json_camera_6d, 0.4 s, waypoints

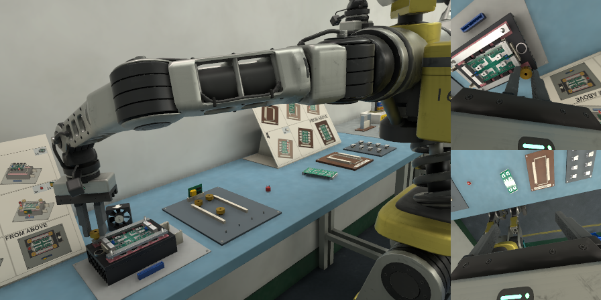R 397 -266 1023, 7 96 28, 75 -24 62, 110. L -280 171 718, 7 96 29, -100 7 2, 23. Base. Camera 428, -7 -96 -28
{"right": {"position": [0.397, -0.266, 1.023], "rotation": [-0.662, -0.167, 0.731, 0.746, -0.241, 0.620], "gripper": 0.110}, "left": {"position": [-0.280, 0.171, 0.718], "rotation": [0.005, 0.288, -0.958, -0.997, 0.070, 0.016], "gripper": 0.023}, "base": [0.000, 0.000, 0.000]}

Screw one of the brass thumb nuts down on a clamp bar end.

{"right": {"position": [0.396, -0.266, 1.023], "rotation": [-0.662, -0.166, 0.731, 0.746, -0.242, 0.620], "gripper": 0.110}, "left": {"position": [-0.280, 0.172, 0.719], "rotation": [-0.816, 0.226, -0.533, -0.573, -0.193, 0.796], "gripper": 0.011}, "base": [0.000, 0.000, 0.000]}
